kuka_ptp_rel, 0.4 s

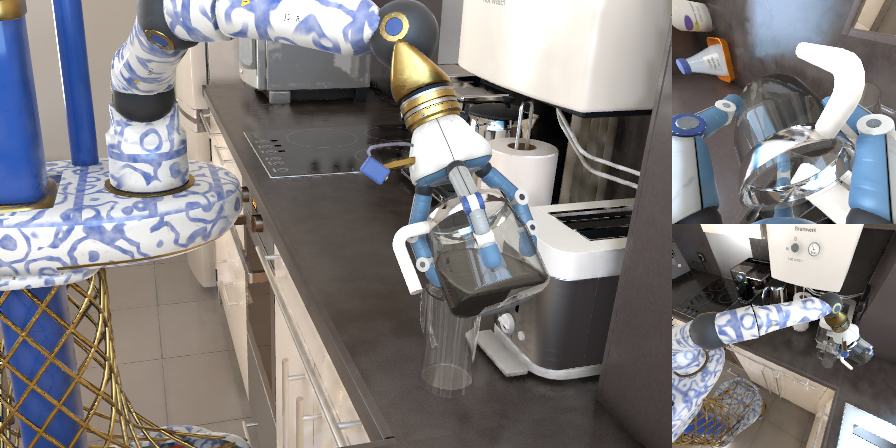R joints 87 59 59 57 -67 55 -106, 380 -668 200, 19 -55 -82, 36 81 -46, 97, tips 0 -60 147, 47 27 147, -48 28 146. Torso joints 589. Camera 54 -1245 495, 26 89 -38, 96 -27 2

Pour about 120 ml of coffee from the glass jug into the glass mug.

PTP_REL {A1 -2.59, A2 2.94, A3 -1.41, A4 -4.22, A5 -0.65, A6 -0.81, A7 -0.89}
GRIP(82.5)
SET_thumb({thumb_x 0.0, thumb_y 5.5, thumb_z -2.7})
SET_index({index_x -2.2, index_y -5.5, index_z -4.0})
SET_middle({middle_x 3.1, middle_y -4.4, middle_z -4.0})
